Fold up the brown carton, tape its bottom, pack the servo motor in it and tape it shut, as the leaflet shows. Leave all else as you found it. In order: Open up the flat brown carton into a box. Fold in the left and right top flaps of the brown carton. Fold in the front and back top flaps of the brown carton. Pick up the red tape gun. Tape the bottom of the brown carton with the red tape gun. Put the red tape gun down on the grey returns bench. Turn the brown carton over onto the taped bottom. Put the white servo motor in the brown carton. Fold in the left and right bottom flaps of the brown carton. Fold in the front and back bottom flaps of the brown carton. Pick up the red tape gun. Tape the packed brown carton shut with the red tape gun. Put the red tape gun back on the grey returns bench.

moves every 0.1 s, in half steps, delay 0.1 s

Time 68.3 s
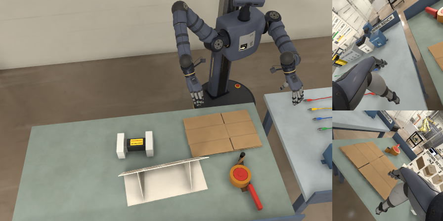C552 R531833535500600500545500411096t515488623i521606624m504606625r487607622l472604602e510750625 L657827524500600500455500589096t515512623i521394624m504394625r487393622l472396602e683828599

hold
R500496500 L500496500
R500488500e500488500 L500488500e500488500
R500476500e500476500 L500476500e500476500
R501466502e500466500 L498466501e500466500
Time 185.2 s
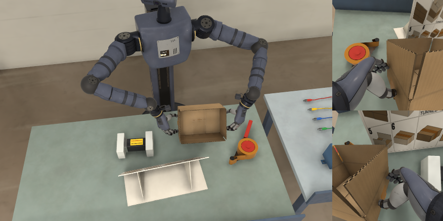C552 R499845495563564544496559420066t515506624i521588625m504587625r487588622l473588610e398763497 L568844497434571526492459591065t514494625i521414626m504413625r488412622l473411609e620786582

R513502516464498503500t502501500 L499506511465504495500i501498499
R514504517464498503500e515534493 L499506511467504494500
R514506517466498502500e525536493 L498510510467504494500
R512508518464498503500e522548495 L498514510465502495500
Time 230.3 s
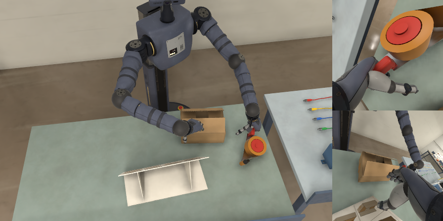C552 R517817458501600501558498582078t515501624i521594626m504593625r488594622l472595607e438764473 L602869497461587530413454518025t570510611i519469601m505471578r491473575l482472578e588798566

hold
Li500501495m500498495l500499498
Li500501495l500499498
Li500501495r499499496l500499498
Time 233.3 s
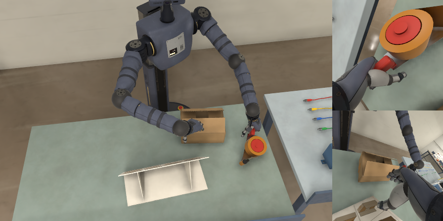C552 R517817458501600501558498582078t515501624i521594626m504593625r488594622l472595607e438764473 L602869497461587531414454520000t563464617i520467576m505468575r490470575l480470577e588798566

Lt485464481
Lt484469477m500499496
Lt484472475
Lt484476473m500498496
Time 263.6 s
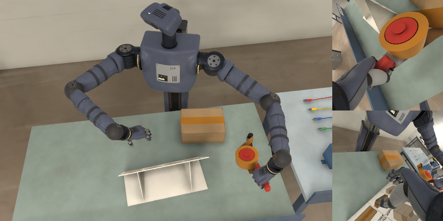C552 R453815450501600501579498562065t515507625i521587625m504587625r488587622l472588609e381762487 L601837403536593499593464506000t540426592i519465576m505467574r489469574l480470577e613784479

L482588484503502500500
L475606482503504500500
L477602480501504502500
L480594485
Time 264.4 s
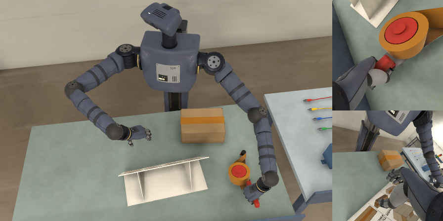C552 R453815450501600501579498562065t515507625i521587625m504587625r488587622l472588609e381762487 L595871397537593499593463503000t540426592i519465576m505467574r489469574l480470577e598798470

hold
L497496503
hold
hold
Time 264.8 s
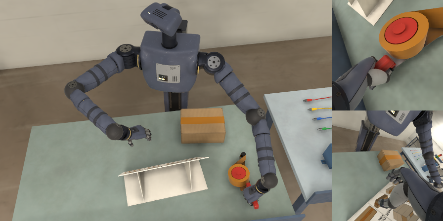C552 R453815450501600501579498562065t515507625i521587625m504587625r488587622l472588609e381762487 L595875397536593498593464503000t540426592i519465576m505467574r489469574l480470577e597799470

hold
hold
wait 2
L498498501500500500500t500493493i500500499m500500499r500500498l502501497
Lt499500500i500501500m500500499r500501500l500501500
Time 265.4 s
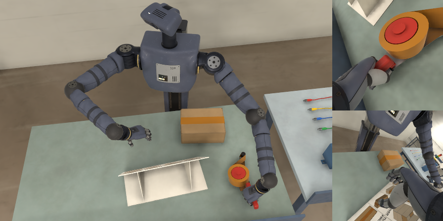C552 R453815450502600501579498562065t515507625i521587625m504587625r488587622l472588609e381762487 L595875397536593498593464503000t540426592i519465576m505467574r489469574l480470577e597799470

Lt500501501i500499501m500499501r500499500l499499500
Lt500501500m500498500r499498500l499498501
Lt501501500i501497501m500497501r499497501
Lt502516513i501494518m500489518r500489517l497488515
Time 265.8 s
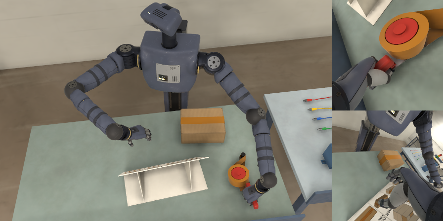C552 R453815450501600501579498562065t515507625i521587625m504587625r488587622l472588609e381762487 L595875397537593497593463503000t541430595i519465578m505467576r489469576l479469579e597799470

Lt490545527i502472541m500466540r500462539l495466530
Lt478562526i502453542m499448543r499444539l493451527
Lt472557517i500462525m499454527r499463524l496449509
Lt482532504i500473508m499460513r499483506l501465495
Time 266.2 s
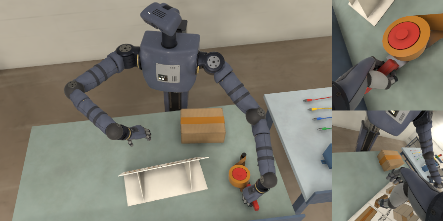C552 R452815450502600501579498562065t515507625i521587625m504587625r488587622l472588609e381762487 L595872397536593497593464504027t528479623i521438620m505435618r489428618l471426612e598798470

L495526504t492506500i500474504m499468505r499488502l501491497
L493530501t499496500i500470503m499467504r499485501l501501500
R499502493 L491532502i500466501m499465502r499484501
Li500463499m499466501r499485501l499499500
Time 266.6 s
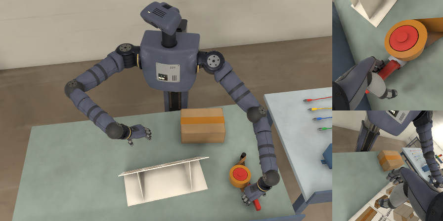C552 R453815451502600501579498562065t515507625i521587625m504587625r488587622l472588609e381762487 L596870397535593497593465504053t515495624i521430623m504422622r488418621l473410609e598797470

Li500463497m499467501
L494542502i501465496l499498499
Li501466495m499474500r500496500
Li501468495r500499500
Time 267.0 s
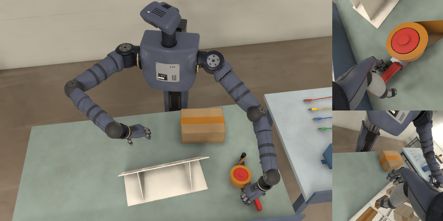C552 R452815451502600500579498562065t515507625i521587625m504587625r488587622l472588609e381763487 L596869397534594496594466504063t515493625i520419625m504412624r487405622l472411609e598797470

Li501468495m498476500r500501500
Lr500505500
R504502489 L493544503i502468495m498477501r500507500
L494542502m499479501r500507500
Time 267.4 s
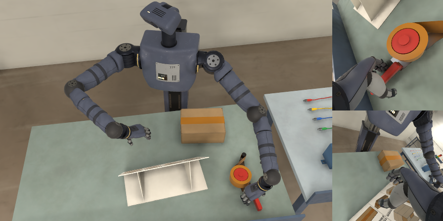C552 R452815451502600500579498562065t515507625i521587625m504587625r488587622l472588609e381763487 L596868397534594496594467504064t515493625i520417625m504411624r487406622l472411609e598797470

L495542504i502470494
L494540502m499481500
L493538503i502472493m499483500
L493536503m499484500
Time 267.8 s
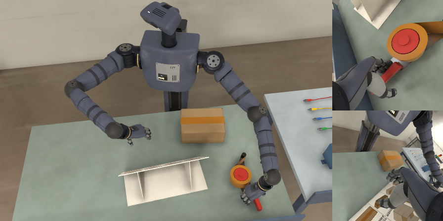C552 R452815451502600501579498562065t515507625i521587625m504587625r488587622l472588609e381763487 L596868397533594497594467504069t515493625i521410625m504408626r487413622l472411609e599797470

L495532504i502478495m500486500
L494530502i502482496m500487500
L494528502i502487498m500489501
L493526503i502490499m500492501
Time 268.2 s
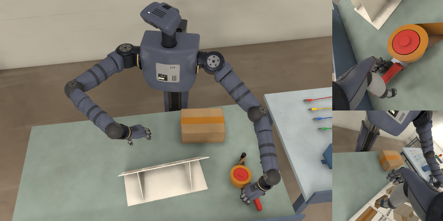C552 R452815451502600501579498562065t515507625i521587625m504587625r488587622l472588609e381763487 L595868397533594497594467504074t515493625i521401624m503406626r487413622l472411609e599797470

L494524502i501494499m500494500
L494524502i501497499m500495500
L496522501i501499499m500497500
Li501500500m500498500
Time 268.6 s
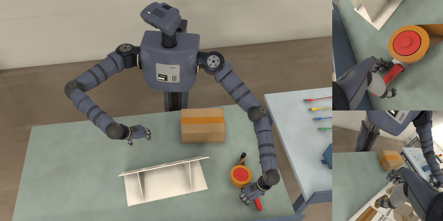C552 R452815450502600501579498562065t515507625i521587625m504587625r488587622l472588609e381762487 L594867397534594497594466503074t515493625i522402625m504406626r487413622l472411609e599797470

L498520501i501502500m500499500
L500518503i500503501m500500499
Li500504501m500501500
Li500505501m500502500
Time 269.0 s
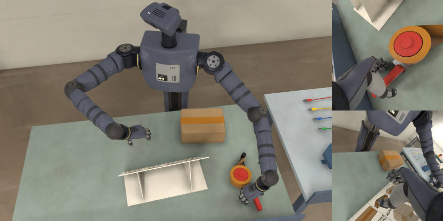C552 R452815450502600501579498562065t515507625i521587625m504587625r488587622l472588609e381762487 L593867397534594498594466503071t515493625i522406625m504407626r487413622l472411609e599797470

Li500505500m500505500
Li500506500m500505499
L507516502i500507500
L507494502i500506501
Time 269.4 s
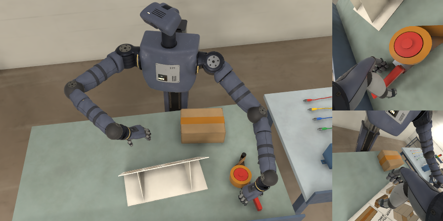C552 R452815450502600501579498562065t515507625i521587625m504587625r488587622l472588609e381762487 L593868397534594498594466503068t515493625i522409625m504412626r487413622l472411609e599797470

L507456502i500506501e523474507
L503422500i499501500
L500408503
L498408501i500498500
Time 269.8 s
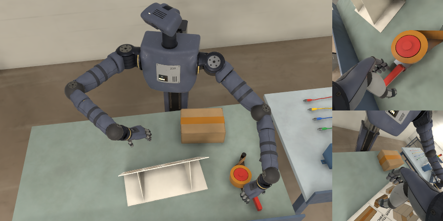C552 R453815449501600501579498562065t515507625i521587625m504587625r488587622l472588609e381762487 L594859397536593498593464503064t515493625i521415626m504413625r487413622l472411609e603792472

L500412500
R500502500 L500434500
L502470499
L500494500
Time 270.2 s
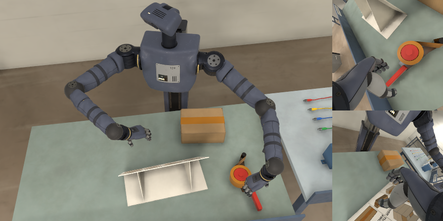C552 R452815450502600501579498562065t515507625i521587625m504587625r488587622l472588609e381762487 L594840397536593498593464503065t515493625i521413625m504413625r487413622l472411609e606786473

hold
hold
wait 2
L500504500
hold
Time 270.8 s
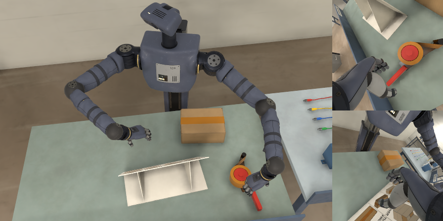C552 R452815450502600501579498562065t515507625i521587625m504587625r488587622l472588609e381763487 L594840397536593498593464503065t515493625i521413625m504413625r487413622l472411609e606786472

hold
hold
hold
hold
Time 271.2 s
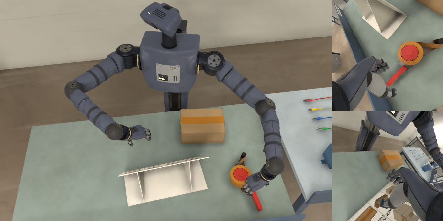C552 R452815450502600501579498562065t515507625i521587625m504587625r488587622l472588609e381763487 L594840397536593498593464503065t515493625i521413625m504413625r487413622l472411609e606786472

hold
hold
hold
hold
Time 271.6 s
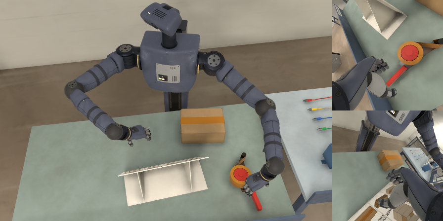C552 R452815450502600501579498562065t515507625i521587625m504587625r488587622l472588609e381763487 L594840397536593498593464503065t515493625i521413625m504413625r487413622l472411609e606786472

done
